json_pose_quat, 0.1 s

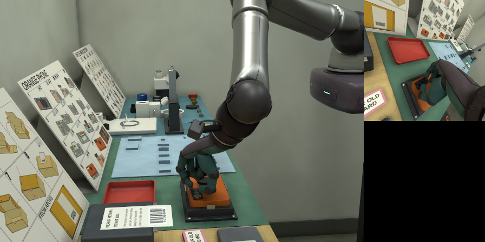R 522 344 44, 3 -2 -100, 61 -79 3, 10, tips 17 29 106, 18 64 108, 6 44 74, -10 40 66, -22 39 59. Base. Camera 589 1148 406, -5 -97 -25, -100 6 -2
{"arm": {"position": [0.522, 0.344, 0.044], "rotation": [0.013, 0.946, 0.325, 0.010], "gripper": 0.010, "thumb": [0.017, 0.029, 0.106], "index": [0.018, 0.064, 0.108], "middle": [0.006, 0.044, 0.074], "ring": [-0.010, 0.040, 0.066], "little": [-0.022, 0.039, 0.059]}, "base": [0.000, 0.000, 0.000]}

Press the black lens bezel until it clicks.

{"arm": {"position": [0.520, 0.345, 0.045], "rotation": [0.012, 0.989, 0.147, 0.004], "index": [0.017, 0.064, 0.108], "middle": [0.006, 0.044, 0.075], "ring": [-0.010, 0.041, 0.066], "little": [-0.021, 0.039, 0.059]}}
